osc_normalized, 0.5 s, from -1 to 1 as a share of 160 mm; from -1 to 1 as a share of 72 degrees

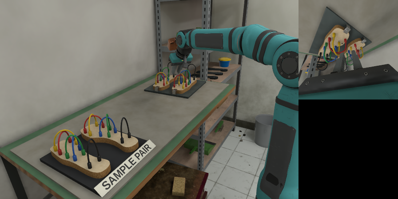R 628 -348 148, 46 -31 -83, 57 82 2, 22. Camera 47 670 490, 56 -73 -39, -81 -58 -6

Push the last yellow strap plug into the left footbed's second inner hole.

[0.044, -0.152, 0.015, 0.026, 0.067, 0.537, 0.60]
